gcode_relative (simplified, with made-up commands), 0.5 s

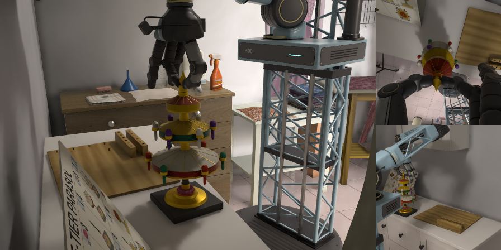R 694 217 1112, 0 1 -100, -9 -100 -1, 14, tips 0 -23 157, 30 100 175, 0 15 160, -30 99 175. Base. Camera 1204 899 1283, -58 -76 -30, -79 61 -2

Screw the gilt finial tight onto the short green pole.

G91 G1 X0.3 Y-0.1 Z-0.8 A-0.2 B-0.4 C0.7 S16.6
M100 (thumb) 0.0 -6.5 2.2
M100 (index) 0.0 0.6 -0.2
M100 (middle) 0.0 9.5 4.2
M100 (ring) 0.0 0.6 -0.9
